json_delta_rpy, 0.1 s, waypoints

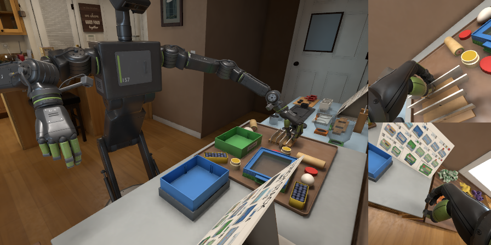R 442 -344 219, -7 0 -100, 100 1 -7, 17, tips 15 31 125, 24 63 125, 6 63 125, -10 41 66, -21 39 60. L 578 594 44, 13 3 -99, -97 -20 -14, 0, tips 15 -38 125, 24 -53 126, 6 -53 126, -10 -40 66, -22 -39 60. Base. Camera 964 -377 512, -73 55 -40, 60 80 0

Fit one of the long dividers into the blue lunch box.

{"right": {"position": {"x": 0.1, "y": 0.2, "z": 0.0}, "rotation": {"roll": 0.0, "pitch": -0.4, "yaw": -0.2}, "thumb": {"thumb_x": 0.0, "thumb_y": 0.1, "thumb_z": 0.0}, "middle": {"middle_x": 0.0, "middle_y": 0.3, "middle_z": -0.6}, "ring": {"ring_x": -0.1, "ring_y": -0.1, "ring_z": -1.5}, "little": {"little_x": 0.0, "little_y": 0.1, "little_z": -0.4}}, "left": {"position": {"x": 0.4, "y": -0.2, "z": 0.0}, "rotation": {"roll": 0.4, "pitch": 0.5, "yaw": -0.5}, "grip": 0.01, "thumb": {"thumb_x": 1.0, "thumb_y": -13.0, "thumb_z": -6.0}, "index": {"index_x": -1.8, "index_y": 3.7, "index_z": -2.8}, "middle": {"middle_x": 0.0, "middle_y": 3.8, "middle_z": -4.0}, "ring": {"ring_x": 0.0, "ring_y": -1.0, "ring_z": -2.0}, "little": {"little_x": 0.8, "little_y": -1.0, "little_z": -1.9}}, "base": {"forward": 0.2, "left": -0.2, "turn_left": 0.0}}
